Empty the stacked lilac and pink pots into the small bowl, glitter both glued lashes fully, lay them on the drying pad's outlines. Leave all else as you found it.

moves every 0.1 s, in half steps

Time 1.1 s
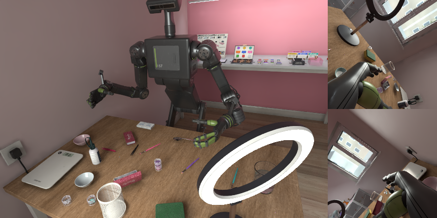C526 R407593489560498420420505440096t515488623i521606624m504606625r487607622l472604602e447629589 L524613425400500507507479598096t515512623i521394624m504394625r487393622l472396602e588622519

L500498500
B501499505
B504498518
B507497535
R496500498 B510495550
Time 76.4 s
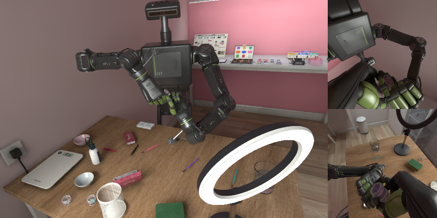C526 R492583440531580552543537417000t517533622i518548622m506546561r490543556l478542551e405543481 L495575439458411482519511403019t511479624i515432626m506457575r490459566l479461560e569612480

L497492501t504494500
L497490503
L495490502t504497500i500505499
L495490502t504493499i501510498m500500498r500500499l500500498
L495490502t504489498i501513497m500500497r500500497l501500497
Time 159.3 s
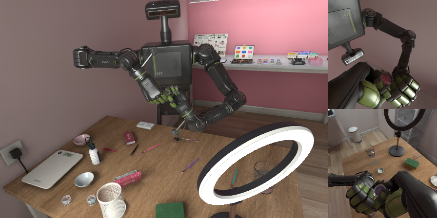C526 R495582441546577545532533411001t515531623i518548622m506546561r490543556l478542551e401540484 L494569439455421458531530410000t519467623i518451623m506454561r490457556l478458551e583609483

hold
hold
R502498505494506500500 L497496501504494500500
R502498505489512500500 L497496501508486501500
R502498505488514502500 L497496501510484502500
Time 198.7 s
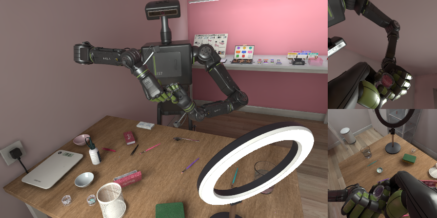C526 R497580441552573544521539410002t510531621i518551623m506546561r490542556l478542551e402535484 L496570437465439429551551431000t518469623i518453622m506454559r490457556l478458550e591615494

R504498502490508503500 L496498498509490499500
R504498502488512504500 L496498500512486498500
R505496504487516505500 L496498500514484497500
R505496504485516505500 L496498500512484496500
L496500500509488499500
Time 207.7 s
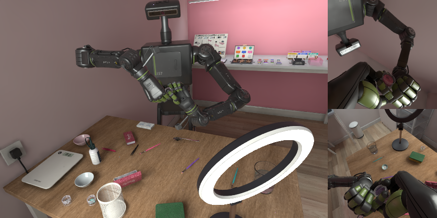C526 R498579441548568555531545416001t514530623i518548622m506546560r489543555l478542551e405539482 L497568438453431445532544416006t515473624i517448625m506456569r490460564l479461558e590609487

L500496500i506531483m500500497r500500497l501500497
Li506528484m500500497r500500497e503492493
Re502494501 Lm500500498r500500497l500500498
Rt503539481 Lt504469488i505527485m500500498r500500497l500500498
Lt504477493i504519491m500500498l500500498
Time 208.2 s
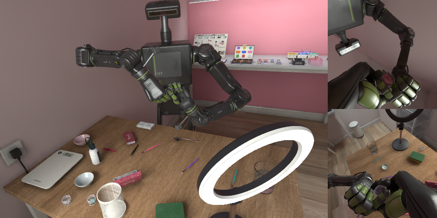C526 R498579442548569555531545416001t514530623i518548622m506546560r489543555l478542551e405538482 L497568438453431445533544416004t514471623i517450624m506454565r491460560l479461554e591608486

Li503519491m500500498r500499497l500499498
Lt504478493i504518492l500499498
Lt503479494i503517493m500500499
Lt503482495i502515494m500500499r499499499l500499499
Lt504480494i504519492
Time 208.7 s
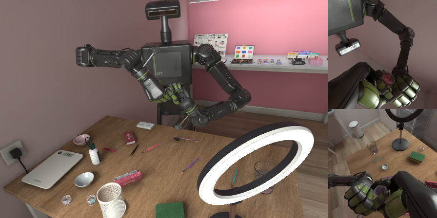C526 R498579442548569555531545416001t513530623i518548622m506546560r489543555l478542551e405538482 L497568438453431445533544416005t514471624i516448625m506454563r490459557l479459552e591608486

Lt504476492i504522489r499499499l500499499
R499498502 Lt505472490i505526487r500499499l500499499
Lt505469488i506528485r500498499
Lt505470489i505526486
Rt503539481i506469479
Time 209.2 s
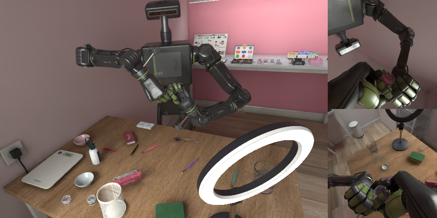C526 R498579442548569555531545416002t513530623i518548622m506546560r489543555l478542551e405538482 L497568438453431445533544416003t514470623i517449624m506454563r490457556l478458551e591608486

Lt506469488i505528485
hold
hold
hold
hold
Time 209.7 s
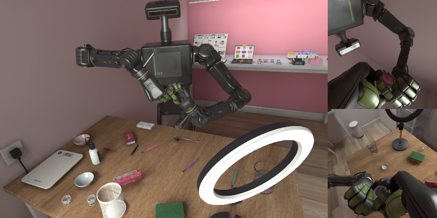C526 R498579442548569555531545416002t512530622i518548622m506546561r489543555l478542551e405538482 L497568438453431445533544416003t514470623i518449625m506454562r490457556l478458551e591608486

Lt507469487i505528484
hold
R499498502498504499500 L499498502503498499500
R497496501493510501500 L497500501508492497500
R497496501488514504500 L497500503510486496500t508469488i505526486
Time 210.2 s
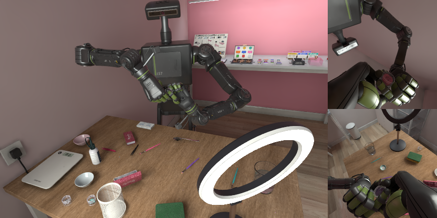C526 R497579441549571550526543414002t511530622i518547622m506546561r489543555l478542551e404537482 L497568437454434441537546419002t515470623i517450624m506454562r490457556l478458551e591609487

R499496502486514503500t509540481i507468478 L498500504512484496500
R499496502488512502500 L499500502510488496500
Rt508535485i505473483
Rt506529489i504478488 L500500500503498499500
Lt502470488
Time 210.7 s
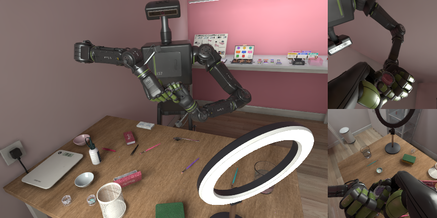C526 R498580441551574543520538410003t512529623i518548623m507547561r489543555l478542551e403534484 L497568437456438435543550425002t519469623i517450624m506454561r490457556l478458551e593610490

L499502502502498501500
R499496502497502501500
hold
L500500504
Lt501470488m500501502
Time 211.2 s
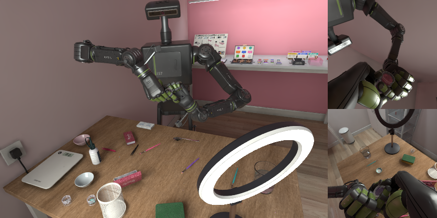C526 R498580441551575542520538410003t513530623i518549623m507546561r489543555l478542551e403533485 L497568437457438434543550425002t519469623i517450624m506454560r490457556l478458551e593610491

hold
hold
hold
R499496502
hold
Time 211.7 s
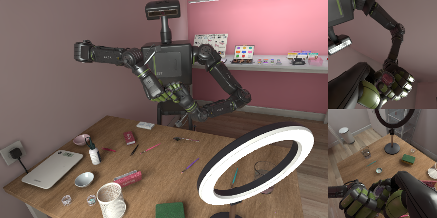C526 R498580441551575542520538410003t513530623i518549623m507546561r489543555l478542551e403533485 L497568437457438434543550425002t519469623i517450624m506454560r490457556l478458551e593610491

R499496502498502499500t505529490i504475486 Lt500470488
R499496502493508501500 L498502504505492498500
R497496501490514504500 L497502501510486496500
R499496502487516505500 L499500502513484495500
R499496502487516505500t507534487i505472483 L499500502511484494500
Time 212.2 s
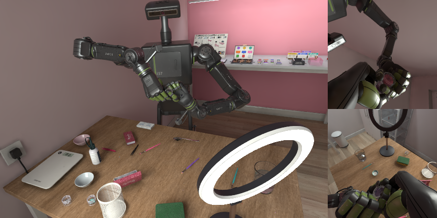C526 R497580440552579532510532406002t511530623i518548623m507546561r489543555l478542551e403530486 L497568437461444427551553433002t517469623i517450624m506454559r490457556l478458551e593613494

R499496502492510503500t509537484i506469479 L500502500508488497500i506529483
R499498502t510540481i507466476
Rt511540481
L498500499501498498500
L500500500
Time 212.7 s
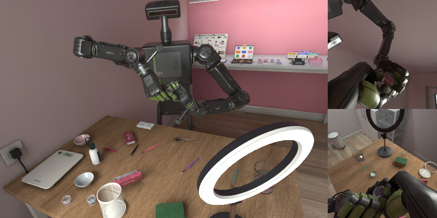C526 R497580440553579531508531405002t510530622i518547623m507546561r489543555l478542551e403528487 L497569437463446425554554435001t518469623i517451624m506455559r490457556l478458551e593614496

hold
hold
hold
hold
hold
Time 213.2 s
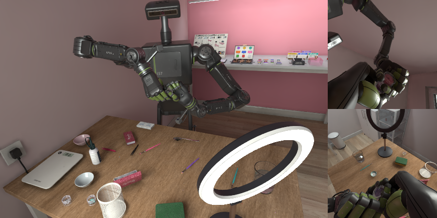C526 R497580440553579531508531405002t510530622i518548623m507546561r489543555l478542551e403528487 L497569437463446425553554435001t519469623i517451624m506455559r490457556l478458551e594614496

R499496502492510503500e505476509 L498500499507492499500
R499496502488514504500 L498500499510486497500
R499496502488514504500 L500498500510484497500
R499496502488514504500 L501500498510486496500
R499496502490512503500 L499502497510490497500
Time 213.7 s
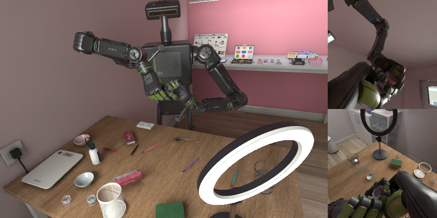C526 R497580440553582521500525403001t509530622i518548623m507546560r489543555l478542551e404524489 L497569437467451419559556442001t520470623i517452623m506454560r490457556l478458551e592617500

R501496503
hold
hold
hold
hold
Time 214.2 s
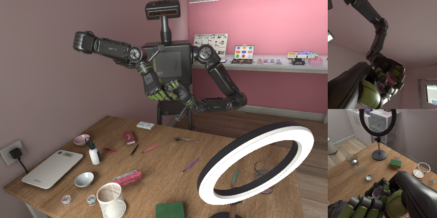C526 R497580440553582520498524403001t510530622i518548623m507546560r489543555l478542551e404523489 L497569437468453418560557444001t521469623i517452623m506454560r490457556l478458551e592618500

hold
R501496503493506501500 L497500497505492498500
R501496503488510502500 L496500494507488499500
R500496504488512502500 L497500497509486499500
R502496505488512502500 L497502497510486497500
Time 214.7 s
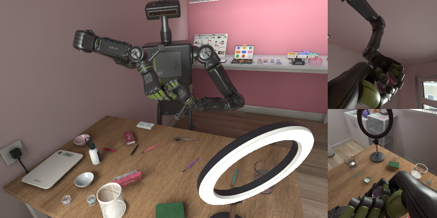C526 R497580439554583514494520402002t508530622i518548623m507546560r489543555l478542551e404522490 L497569436472456415563559449001t521469623i517453623m506454559r490457556l478458551e590621503

R503496503490510503500 L498500495507490499500
hold
hold
hold
hold
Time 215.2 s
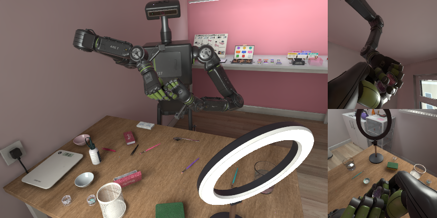C526 R497580439553584512493519402002t508530622i518547623m507546560r489543555l478542551e405521490 L497569436472457414563559450000t521469623i517453623m506454559r490457556l478458551e589622504

hold
L497502497506496500500
L498502495510500502500
L498502495510500502500
L497502497510500502500
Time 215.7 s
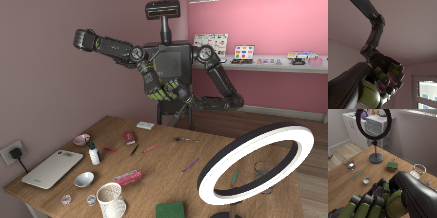C526 R497580439553584512493519402001t508530622i518547623m507546560r489543555l478542551e405521490 L497569436470461413561562451000t520468623i518453623m506454560r490457556l478458551e590621504

L497502497510502502500
L497500497510502502500
hold
L498502499
hold
